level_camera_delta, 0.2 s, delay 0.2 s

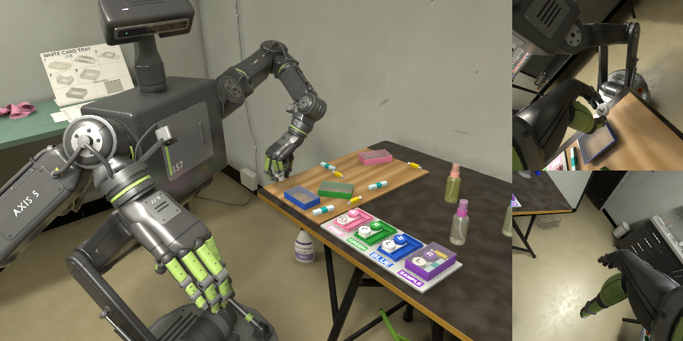R -120 371 429, 0 100 0, 85 0 -53, 96, tips 15 -12 123, 21 106 124, 4 106 125, -13 107 122, -28 104 102. L 27 546 1066, 1 100 0, 93 -1 37, 22, tips 15 -29 124, 24 -67 126, 6 -64 125, -10 -42 59, -21 -41 53. Base. Camera 620, -4 44 90, 100 8 0

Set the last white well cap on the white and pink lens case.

R500500500 L554500437499406500484t502490498i499507498m500501500r500499499l500499498 B500500500
